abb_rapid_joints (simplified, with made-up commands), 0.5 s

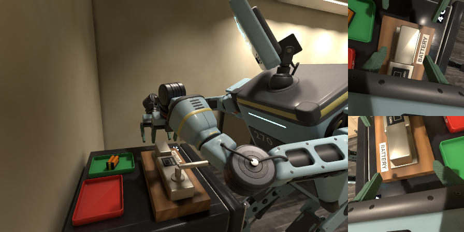R joints 93 58 -52 95 -64 79 -62, 530 -245 94, -2 73 -68, 100 3 0, 110. L joints 108 -6 -56 76 -110 98 -15, 520 -137 140, 2 -37 -93, -100 -4 0, 79. Torso joints 311. Base. Camera 659 459 413, -27 -92 -28, -96 27 4
T_ROB_R: MoveAbsJ [92.7,58.0,-52.2,94.6,-63.9,78.9,-61.8], v10, fine, tool0;
T_ROB_R: g_MoveTo 110.0;
T_ROB_L: MoveAbsJ [108.0,-6.2,-55.6,76.3,-110.2,98.3,-15.1], v10, fine, tool0;
T_ROB_L: g_MoveTo 78.6;
Set_torso [310.7];
Set_base [0.0,0.0,0.0];

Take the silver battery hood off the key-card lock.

T_ROB_R: MoveAbsJ [91.1,57.6,-52.6,96.0,-64.9,76.8,-61.6], v30, fine, tool0;
T_ROB_L: MoveAbsJ [106.1,-6.8,-57.5,75.4,-111.7,95.8,-15.7], v40, fine, tool0;
T_ROB_L: g_MoveTo 75.6;
